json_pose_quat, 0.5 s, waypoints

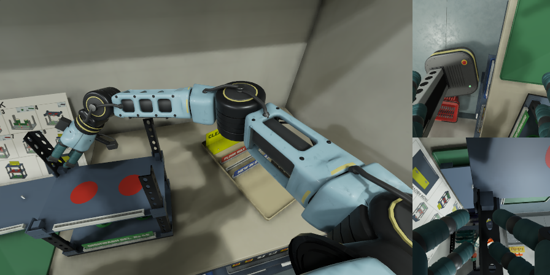R 616 111 1086, 26 69 -68, -93 37 3, 21, tips 19 -19 131, 19 19 131, -19 15 129, -19 -15 129. L 331 405 1105, -2 -8 -100, 99 -17 0, 112, tips 19 67 131, 19 -66 131, -19 -66 131, -19 66 131. Base. Head -32 44. Camera 123 -41 1486, 61 -38 -70, -53 -85 0
{"right": {"position": [0.616, 0.111, 1.086], "rotation": [0.325, -0.507, 0.762, 0.236], "gripper": 0.021, "thumb": [0.019, -0.019, 0.131], "index": [0.019, 0.019, 0.131], "middle": [-0.019, 0.015, 0.129], "ring": [-0.019, -0.015, 0.129]}, "left": {"position": [0.331, 0.405, 1.105], "rotation": [0.026, 0.763, 0.645, -0.033], "gripper": 0.112, "thumb": [0.019, 0.067, 0.131], "index": [0.019, -0.066, 0.131], "middle": [-0.019, -0.066, 0.131], "ring": [-0.019, 0.066, 0.131]}, "base": [0.000, 0.000, 0.000], "head": [-0.557, 0.770]}

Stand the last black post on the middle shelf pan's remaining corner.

{"right": {"position": [0.583, 0.034, 1.194], "rotation": [0.296, -0.491, 0.795, 0.200], "middle": [-0.019, 0.019, 0.131], "ring": [-0.019, -0.019, 0.131]}, "left": {"middle": [-0.019, -0.067, 0.131]}}
